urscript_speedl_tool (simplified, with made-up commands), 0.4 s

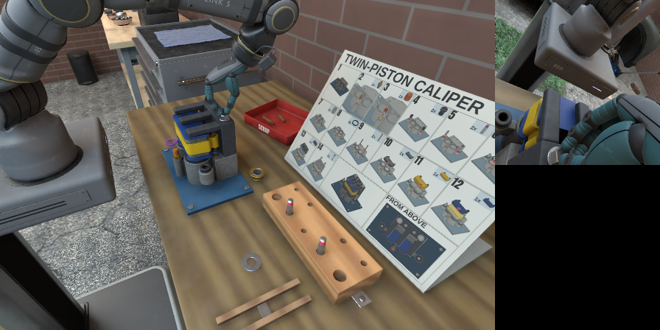R -59 274 543, 0 100 0, -99 0 11, 1, tips 13 33 103, 19 46 104, 5 46 104. Base. Camera 457, -2 62 79, 100 3 0

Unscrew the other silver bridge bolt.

speedl(in_tool([0.001, 0.001, -0.001, 0.00, 0.00, 0.00]), a=5)
rq_move(149)
set_thumb([-0.002, -0.062, 0.013])
set_index([0.003, 0.037, 0.006])
set_middle([0.002, 0.034, 0.007])
set_base([0.000, 0.000, 0.000])
